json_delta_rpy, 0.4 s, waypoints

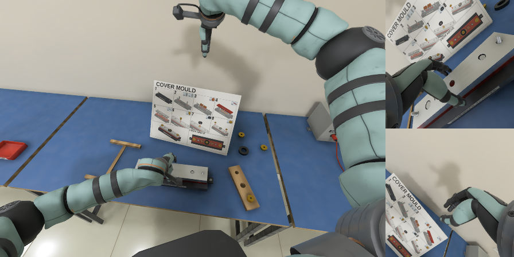R 601 -210 433, 3 -1 -100, 92 -39 3, 18, tips 12 24 105, 20 55 106, 5 55 106. L 421 -34 58, 1 -6 -100, -92 39 -4, 71, tips 12 3 104, 20 -81 105, 5 -81 106. Base. Head -16 45. Camera 100 -23 648, 64 -19 -74, -27 -96 1

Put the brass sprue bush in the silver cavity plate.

{"right": {"position": {"x": -17.2, "y": -4.1, "z": -12.0}, "rotation": {"roll": 0.0, "pitch": 0.1, "yaw": 5.3}, "grip": 0.47, "thumb": {"thumb_x": 0.0, "thumb_y": -9.3, "thumb_z": 0.0}, "index": {"index_x": 0.0, "index_y": 10.3, "index_z": 0.0}, "middle": {"middle_x": 0.0, "middle_y": 10.3, "middle_z": 0.0}}, "left": {"position": {"x": 0.9, "y": 3.9, "z": 22.6}, "rotation": {"roll": -0.4, "pitch": 0.3, "yaw": 0.1}, "grip": 0.86, "thumb": {"thumb_x": 0.0, "thumb_y": -1.2, "thumb_z": 0.0}, "index": {"index_x": -0.1, "index_y": -0.7, "index_z": -0.1}, "middle": {"middle_x": 0.0, "middle_y": 0.3, "middle_z": 0.0}}, "head": {"pan": 0.5, "tilt": -0.5}}
